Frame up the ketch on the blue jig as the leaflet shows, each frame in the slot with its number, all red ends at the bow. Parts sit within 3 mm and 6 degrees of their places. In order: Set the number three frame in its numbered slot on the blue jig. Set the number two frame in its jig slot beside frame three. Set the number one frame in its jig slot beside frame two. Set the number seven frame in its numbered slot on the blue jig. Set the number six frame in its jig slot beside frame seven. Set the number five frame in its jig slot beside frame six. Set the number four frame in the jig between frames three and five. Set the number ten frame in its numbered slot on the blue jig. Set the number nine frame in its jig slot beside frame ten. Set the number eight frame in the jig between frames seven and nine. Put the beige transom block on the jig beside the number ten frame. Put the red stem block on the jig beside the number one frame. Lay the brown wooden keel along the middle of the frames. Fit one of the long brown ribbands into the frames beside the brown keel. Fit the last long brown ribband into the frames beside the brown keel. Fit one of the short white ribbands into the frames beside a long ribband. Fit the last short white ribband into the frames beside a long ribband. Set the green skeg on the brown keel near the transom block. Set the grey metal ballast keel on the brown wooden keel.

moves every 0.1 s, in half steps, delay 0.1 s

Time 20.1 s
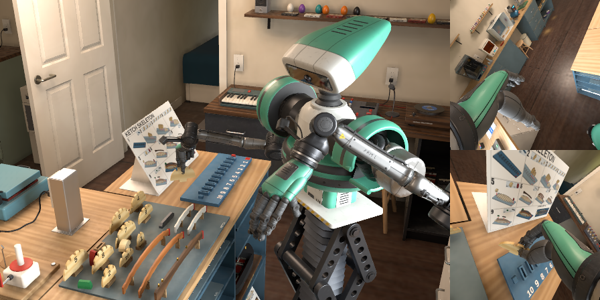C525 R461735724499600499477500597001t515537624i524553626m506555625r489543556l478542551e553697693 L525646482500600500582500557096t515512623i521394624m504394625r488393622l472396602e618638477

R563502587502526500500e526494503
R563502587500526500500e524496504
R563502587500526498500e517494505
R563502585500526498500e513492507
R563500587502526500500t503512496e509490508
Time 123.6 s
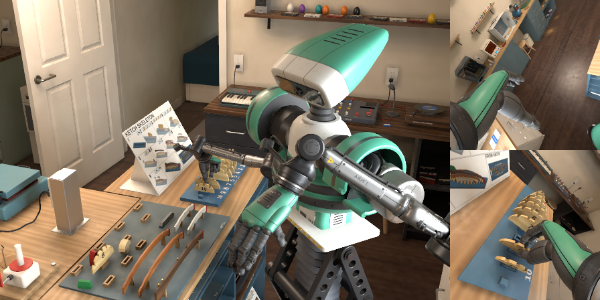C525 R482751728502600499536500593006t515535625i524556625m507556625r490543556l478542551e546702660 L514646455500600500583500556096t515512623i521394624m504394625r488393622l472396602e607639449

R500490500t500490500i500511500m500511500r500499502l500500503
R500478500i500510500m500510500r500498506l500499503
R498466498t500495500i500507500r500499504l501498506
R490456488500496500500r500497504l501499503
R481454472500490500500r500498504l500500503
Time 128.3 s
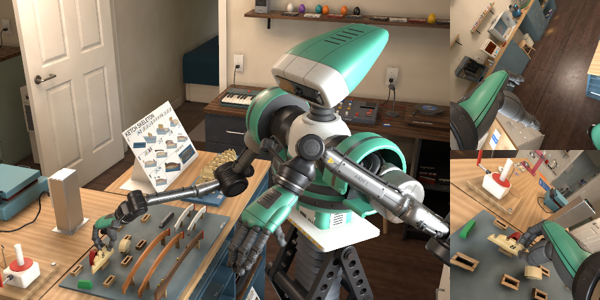C525 R401751607489599504406489534009t515535625i524560626m507558626r490540566l478539560e505704637 L514646455500600500583500556096t515512623i521394624m504394625r488393622l472396602e607639449

R500508500t500506500i500494500m500494500
Rt500506500i500494500m500494500
Rt500501499i500494500m500499499
Rt500507498i499498499m499497498
Rt501512496i498497498m499495497r500500498l501501498
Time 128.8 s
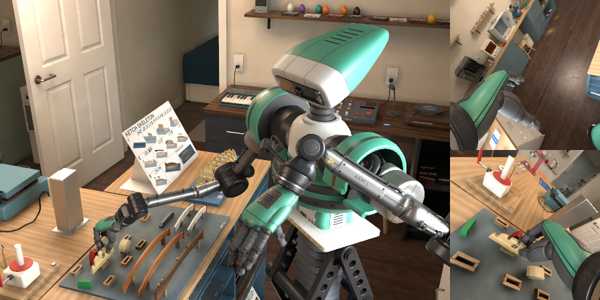C525 R401752607489599504407488534003t515537625i525555626m507555626r490540566l478539560e505704637 L514646455500600500583500556096t515512623i521394624m504394625r488393622l472396602e607639449

Rt502517495i498496498m499493497r500500497
Ri499494498r500500497l501500497
R500498500t502514495m500492496r500500497l501500497
R500486500i499493497r500500497
R500472500t501514495r500500497l500500498
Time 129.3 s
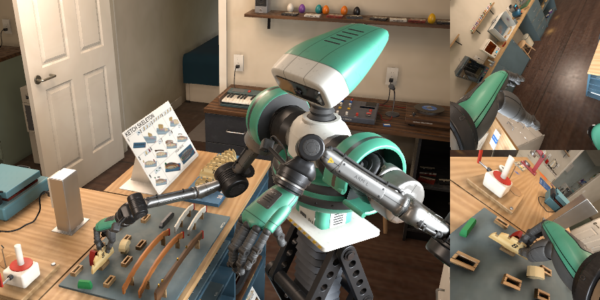C525 R401751607489599504406489534001t515539625i524555626m507555626r490540562l479540556e505704637 L514646455500600500583500556096t515512623i521394624m504394625r488393622l472396602e607639449

R503456505500502500500r500500497l500500498e497492516
R510446514500504500500
R527448540500512500500i498494498r500501497l500501498
R545458563500522500500
R556470582500530500500
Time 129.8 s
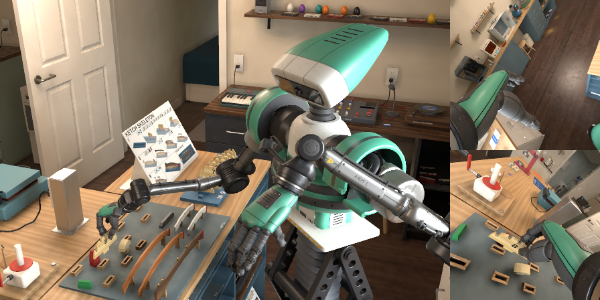C525 R406739615489599505410488542001t515539625i524556626m507555626r490541558l479540553e509703644 L514646455500600500583500556096t515512623i521394624m504394625r488393622l472396602e607638449

R561484589500532500500r499501499l500501498
R562492591500532498500
R564494591500532498500
R564494591502534498500r500502499e555498535
R564494591502534498500
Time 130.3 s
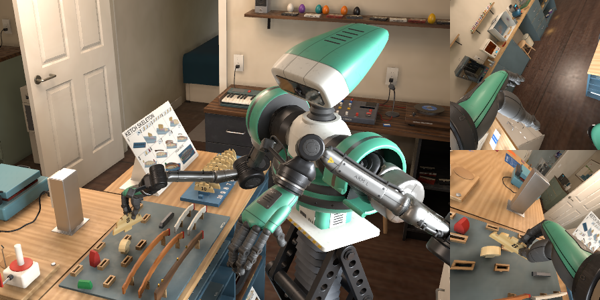C525 R423736639491599507426488567001t515539625i524556626m507555626r490542556l478541551e524704653 L514646455500600500583500556096t515512623i521394624m504394625r488393622l472396602e607638449

R562494593500532500500
R564496593500532500500
R564496591502534498500
R564494591502534498500e548494513
R564494591500534498500e546492513
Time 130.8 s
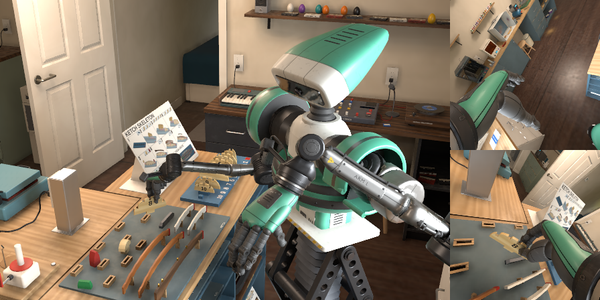C525 R440734663494599510449488585001t515539625i524556626m507555626r490543556l478541551e538703658 L514646455500600500583500556096t515512623i521394624m504394625r488393622l472396602e607639449

R564494591500532498500e545492509
R562494591500532500500e542494504
R562494591502532500500e536494501
R563494589502532498500e533494500
R563494589500534498500e527494499
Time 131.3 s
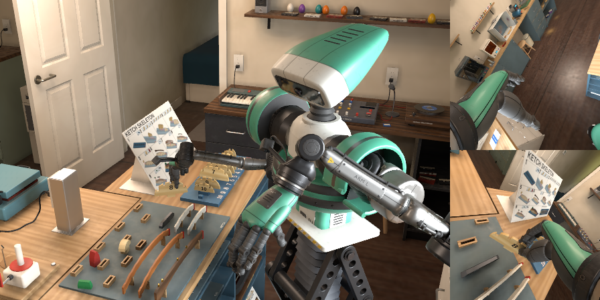C525 R458732688497599511477488597001t515539625i524556626m507555626r490543556l478541551e550701659 L514646455500600500583500556096t515512623i521394624m504394625r488393622l472396602e607638449

R562494591500534500500e522494500
R562494591502532500500e520496502
R563494589502532498500e515496505
R565494589500532498500e509494506
R563494589500532498500e505492507
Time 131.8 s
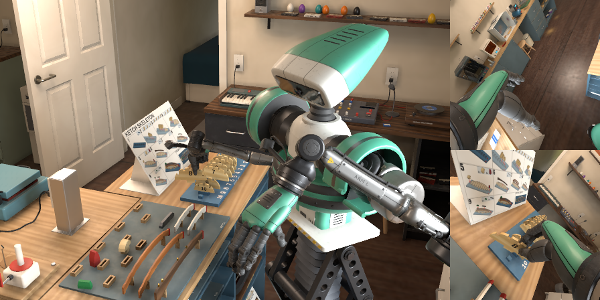C525 R475731713501599511507489599001t515539625i524556626m507555626r490543556l478541551e554700660 L514646455500600500583500556096t515512623i521394624m504394625r488393622l472396602e607639449

R563496589502532500500e500492510
R559510584502530500500e498494510
R553528577500528498500
R535548551502518498500
R518562526502510500500
